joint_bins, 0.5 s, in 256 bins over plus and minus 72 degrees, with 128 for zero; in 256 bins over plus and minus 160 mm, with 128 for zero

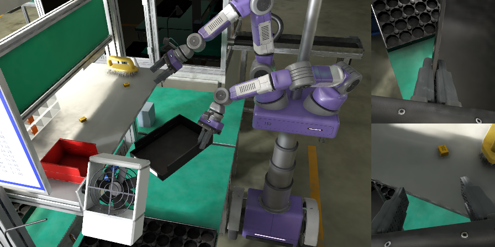R joints 91 -17 27 124 43 -2 129, 238 -623 565, 34 -75 -57, -87 -48 11, 78. L joints -43 79 32 68 90 -50 80, 414 -383 351, 53 -32 -79, -49 -87 2, 7. Torso joints 411. Camera 1401 -167 1234, -77 -22 -60, -25 97 -3

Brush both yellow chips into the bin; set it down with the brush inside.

144 136 137 115 149 108 123 211 128 128 128 128 128 128 128 1 128
